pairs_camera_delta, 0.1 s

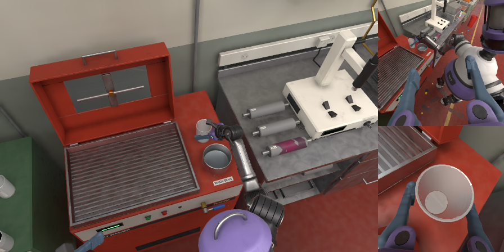R 76 23 1494, -60 -4 80, 63 -64 45, 100. L -179 290 672, 69 -18 70, 72 26 -64, 100. Camera 1314, 2 -56 -83

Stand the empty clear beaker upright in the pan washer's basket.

R: position x=-2 y=+0 z=+3 rotation rx=+0.1 ry=+0.1 rz=+0.1
